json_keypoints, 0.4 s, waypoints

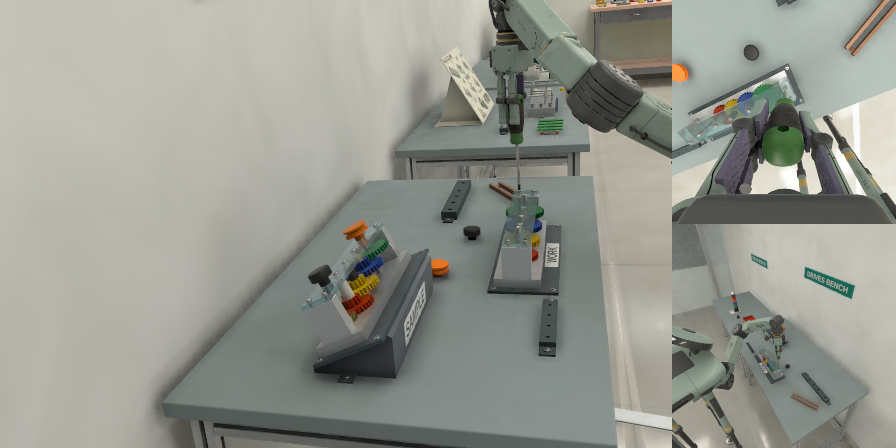R 591 -159 271, 0 0 -100, -67 -74 0, 33. Base. Camera 915 1337 568, 5 -95 -32, -99 -2 -11
{"arm": {"points": [591.8, -158.8, 390.8, 608.9, -139.1, 270.8, 573.8, -178.3, 270.9]}, "base": [0.0, 0.0, 0.000]}

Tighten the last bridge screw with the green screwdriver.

{"arm": {"points": [590.7, -159.4, 389.0, 599.9, -153.7, 269.0, 582.8, -164.5, 268.9]}, "base": [-0.4, 0.4, 0.000]}
